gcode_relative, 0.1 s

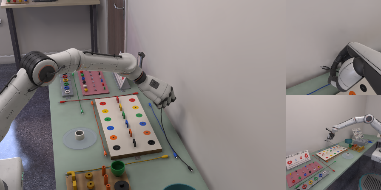R 834 341 135, 30 32 -90, 74 -67 1, 0, tips 25 55 155, 26 74 157, 9 64 90, -14 61 81, -31 59 73. Base. Camera 350 -898 1002, 25 81 -53, 96 -27 4

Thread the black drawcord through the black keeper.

G91 G1 X-1.1 Y-15.4 Z19.9 A-0.1 B-0.1 C-0.5 S0.0
